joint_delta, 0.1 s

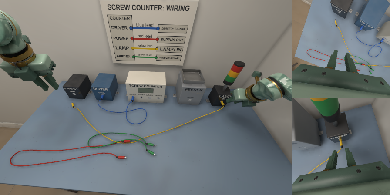R joints 102 63 -114 94 -123 52 -152, 583 -399 116, 49 0 -87, 0 -100 -1, 26. L joints 122 71 -105 110 126 -107 86, 466 381 269, 17 5 -98, 23 -97 -1, 25. Torso joints 322. Base. Head 4 46. Camera 153 5 559, 69 4 -72, 6 -100 0

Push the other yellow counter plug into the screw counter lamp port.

R501500500499503502496500 L416501497470339623489500
